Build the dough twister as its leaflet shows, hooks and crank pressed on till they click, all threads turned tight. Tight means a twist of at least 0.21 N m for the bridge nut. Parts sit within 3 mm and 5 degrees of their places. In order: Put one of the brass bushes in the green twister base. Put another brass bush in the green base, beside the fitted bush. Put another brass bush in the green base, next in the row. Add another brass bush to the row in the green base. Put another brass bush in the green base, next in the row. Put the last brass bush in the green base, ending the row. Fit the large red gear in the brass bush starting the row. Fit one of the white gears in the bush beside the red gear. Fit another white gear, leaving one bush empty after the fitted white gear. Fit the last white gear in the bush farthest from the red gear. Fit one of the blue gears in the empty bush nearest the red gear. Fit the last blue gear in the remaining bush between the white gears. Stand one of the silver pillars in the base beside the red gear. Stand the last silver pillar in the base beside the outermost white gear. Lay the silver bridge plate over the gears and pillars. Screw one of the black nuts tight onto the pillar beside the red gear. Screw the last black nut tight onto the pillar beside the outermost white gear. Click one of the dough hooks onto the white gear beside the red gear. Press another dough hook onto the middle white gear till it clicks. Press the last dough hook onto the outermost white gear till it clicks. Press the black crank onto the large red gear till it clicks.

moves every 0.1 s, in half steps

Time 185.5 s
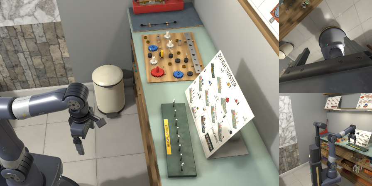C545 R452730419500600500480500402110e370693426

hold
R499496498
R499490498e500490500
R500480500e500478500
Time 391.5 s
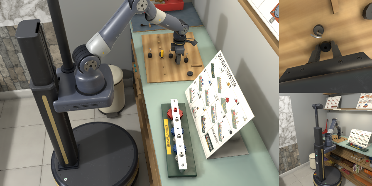C545 R555787600500600500503500400032e498671570

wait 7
R498498497
hold
R498498497
hold
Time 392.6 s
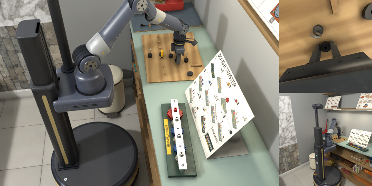C545 R555787599500600500503500400031e498671570

hold
R499474498
R497448495
R495424480
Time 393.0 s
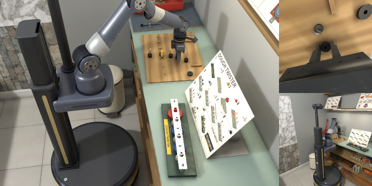C545 R555780599500600500503500400031e496668569

R493414460
R490432430
R484464405
R485482393
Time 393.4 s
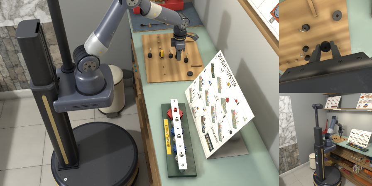C545 R553768583500600500503500400031e489658559

R484490392
R484494389
R483496390
R483494390
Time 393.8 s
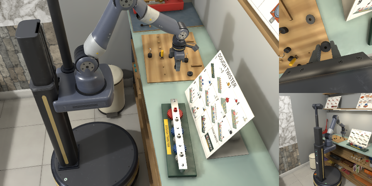C545 R549767559500600500503500400031e485653548

R484494392
R484494389
R484494392
R484494392500500500500
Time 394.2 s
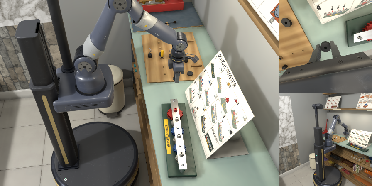C545 R546765535500600501503501400031e482651538

R484496392
R485500393
R485504398
R489510421
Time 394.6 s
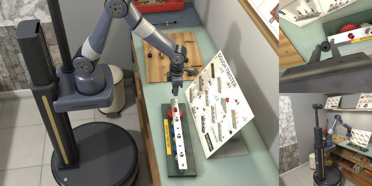C545 R543766513500600501503501400031e481650528

R494516450
R497512479
R499504494
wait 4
R499500503
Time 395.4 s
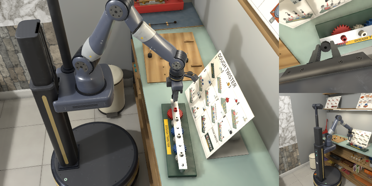C545 R543768508500600500503500400031e482652525

hold
hold
hold
R497500499501500502500
R497504499
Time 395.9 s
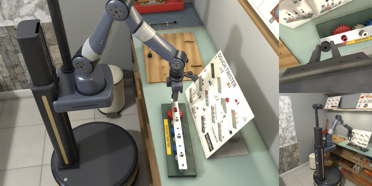C545 R542768509500600501503501400031e482652525

R497510499
R497512502
R498510501
R500510500
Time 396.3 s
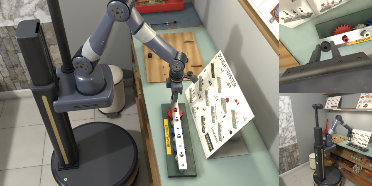C545 R542770509499600501503501400031e483652525

R498498501
hold
hold
hold
hold
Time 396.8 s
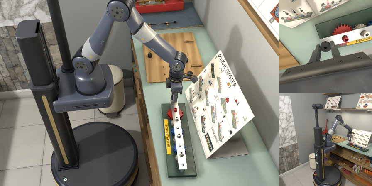C545 R542770509499600501503501400031e483652525

hold
R500500500
R499500498499500498500
R501502497
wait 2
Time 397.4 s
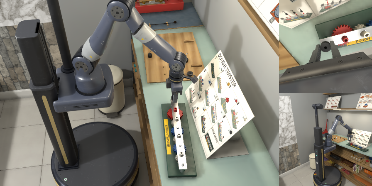C545 R542771509500600500503500400031e483652525

R501500502
hold
R499502503
R498502501
hold
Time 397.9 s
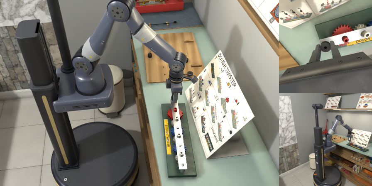C545 R542771509500600500503500400031e483653525

R497500499
hold
R499500498
R501502497
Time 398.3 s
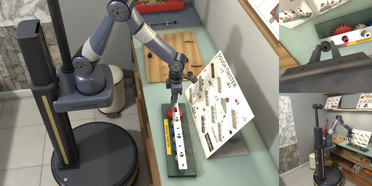C545 R542771509500600500503500400031e483653525

R502502499
R504500502
R502500503
R500502504
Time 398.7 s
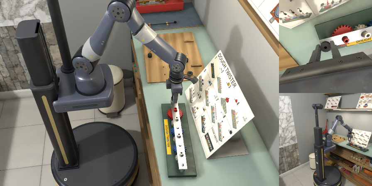C545 R542772509499600500503500400031e484653525

hold
R498502504
R497502502
R496500500
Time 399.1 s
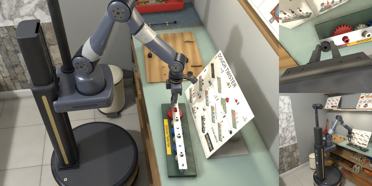C545 R542772509500600500503500400031e484653525

R496500498
R500500496
R501500497
R503500498
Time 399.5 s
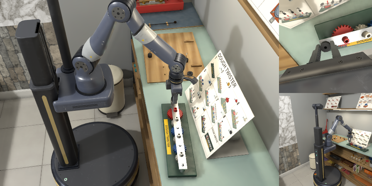C545 R542772508500600501503501400031e484653524

R503502501
hold
R501500502
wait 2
R500498500
R500494500
R500490500
R498498501500500500500
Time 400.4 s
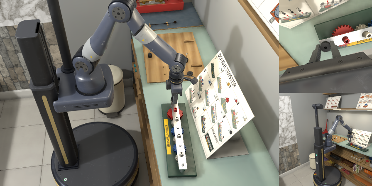C545 R542772509499600500503500400031e484653524

R500498500
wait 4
R500498500499544498500
R500498500499588498500
R500500500500606500500
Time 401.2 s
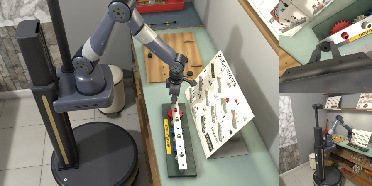C545 R542773509500600500472500404031e484653524

R500500500498608501500
R501498502498608501500
R501498502498608501500
R501498502498606501500
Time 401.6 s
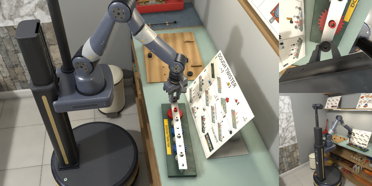C545 R542773508499600500412500453031e485653524

R501498502498608501500
R501498502500608500500
R501498502500606500500
R501498502500608500500
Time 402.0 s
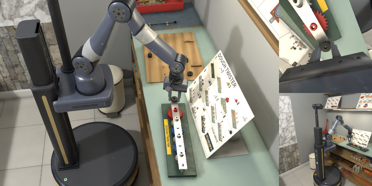C545 R542773508499600500405499530031e485653524

R501498502498608501500
R501498502498606501500
R501498502500606500500
R501498502499608498500
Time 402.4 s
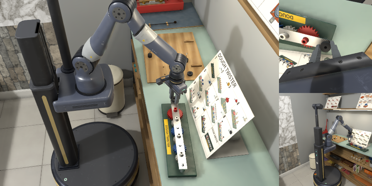C545 R542773508498600500455499589031e485653524

R501498502499600498510
R501498502500562500508
R500500500
hold
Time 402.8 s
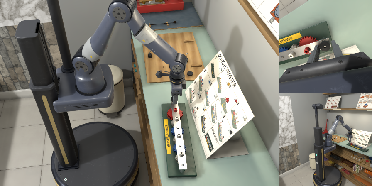C545 R542773509499600501501499600039e485653524

R497500499500492500500
R497500499500456500500
R498498501500418500500
R498498501502400499500
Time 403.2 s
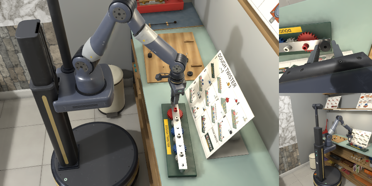C545 R542773509498600500470499595039e485654524

R499500498502396499500
R499500498500396500500
R500500500500396500500
R498498501502396499500
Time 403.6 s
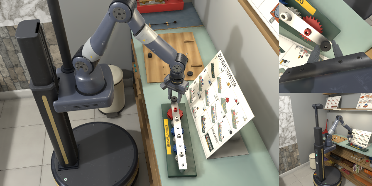C545 R542773509498600500412499547039e485654524

R497498499502394499500
R499498498502396499500
R500500500500396500500
R500500500500396500500
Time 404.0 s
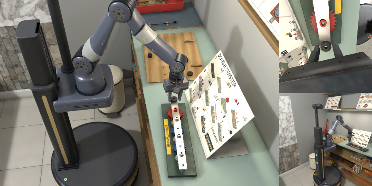C545 R542773509499600500404499471039e485653524

R498500501502394499500
R497498499502394499500
R499498498500396500500
R500498500500396500500
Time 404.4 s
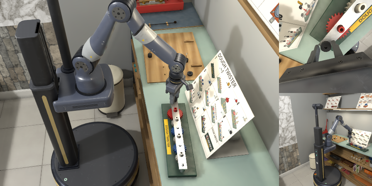C545 R542773509500600500454500411039e484653524

R498500501500396500500
R498500501500394500500
R500498500502394499500
R500498500502396499500
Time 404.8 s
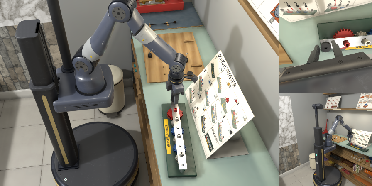C545 R542773509500600501530501405039e484653524

R497500499500396500500
R497500499500396500500
R498498501500396500500
R500498500500396500500
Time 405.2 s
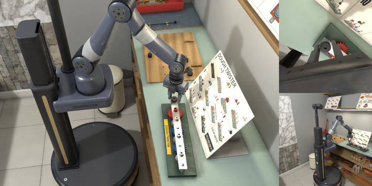C545 R542773509500600501589501453039e485653524

R499500498502396499500
R499500498502396499500
R497498499500396500500
R498498501500396500500
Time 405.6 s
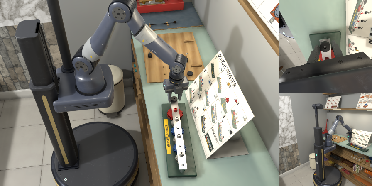C545 R542773509499600501595501530039e485653524

R500500500502404499500
R500500500502438499500
hold
hold
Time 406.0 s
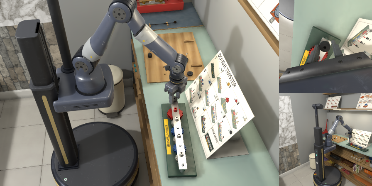C545 R542773509499600501572500570039e485654524

R497498499499500498485
hold
R498500501500500500500
hold
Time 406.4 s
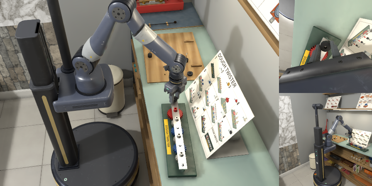C545 R542773508499600501572500570031e485653524

R501500502500508500500
R501500502500544500500
R501500502500582500504
R501500502500602500500
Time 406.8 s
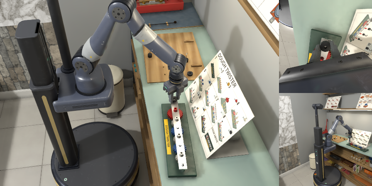C545 R542773508499600501589500545031e485653524

R501500502500606500500
R501500502498606501500
R501500502498606501500
R501500502500606500500
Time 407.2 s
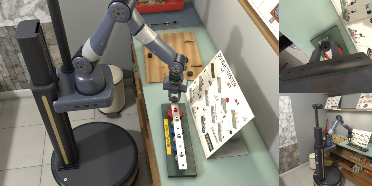C545 R542773508500600500595500468031e484653524

R501500502500606500500
R501500502500608500500
R501500502500606500500
R501500502500606500500
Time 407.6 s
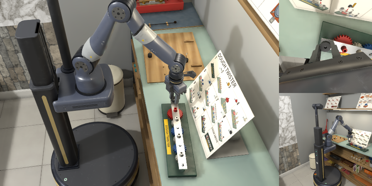C545 R542773508500600500545500411031e484653524

R503500501500606500500
R503500501500606500500
R503500501499606498500
R503500501499606498500
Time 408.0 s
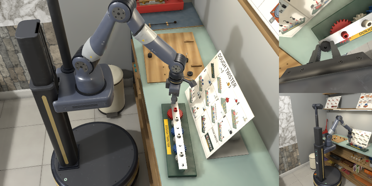C545 R542773509499600500469500405031e485653524

R503500501499608498500
R503500501500608500500
R503500501500606500500
R500500500498606501500
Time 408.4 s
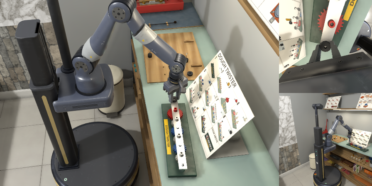C545 R542773509499600500410500455031e485653524

R500500500498606501500
R500500500498606501500
R500500500498606501500
R500500500498604501500
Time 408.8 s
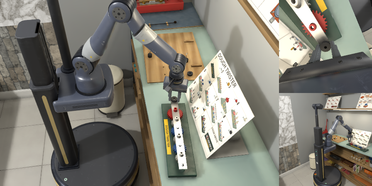C545 R542773509499600500406499533031e485653524

R500500500498604501500
R500500500500604500500
R501500502500604500500
R501500502500604500500
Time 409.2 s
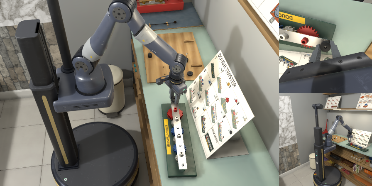C545 R542773509499600500457499590031e485654524

R501500502500596500500
R500500500500560500500
R500500500500522500500
hold
